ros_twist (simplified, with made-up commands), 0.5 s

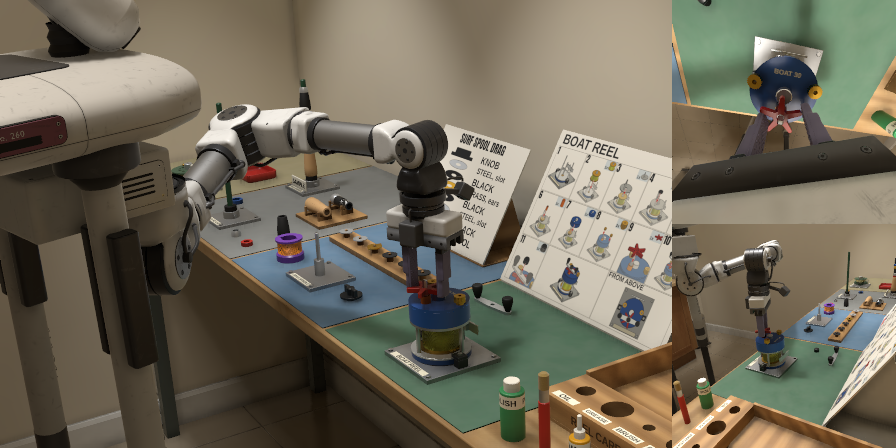R 618 -174 132, 0 0 -100, 17 -99 0, 47. Camera -443 -1269 744, 60 74 -31, 76 -65 -8

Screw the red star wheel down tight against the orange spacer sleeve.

twist: {linear: {x: -0.008, y: 0.004, z: 0.000}, angular: {x: -0.01, y: 0.00, z: -2.01}}
gripper: {position: 0.037}
